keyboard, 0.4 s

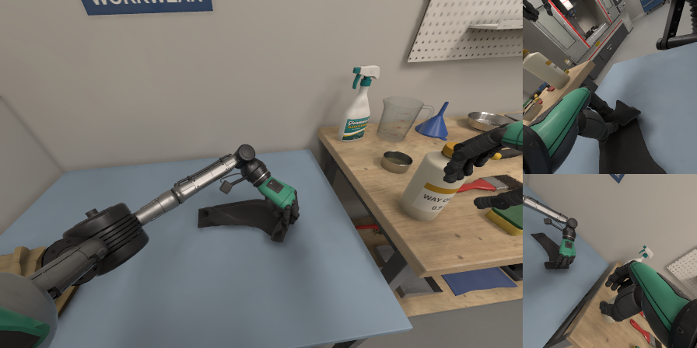R 294 204 209, -9 97 24, -34 -26 90, 30, tips 15 24 124, 21 69 125, 4 69 125, -13 70 122, -28 72 109. L 53 473 355, 19 97 -13, -81 23 54, 4, tips 15 -34 126, 21 -53 126, 4 -54 126, -13 -48 122, -28 -49 109. Base. Head 14 33. Camera 1316, -2 63 77, 100 3 0

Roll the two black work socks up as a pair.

L> a1 r4 k6 l8 x4
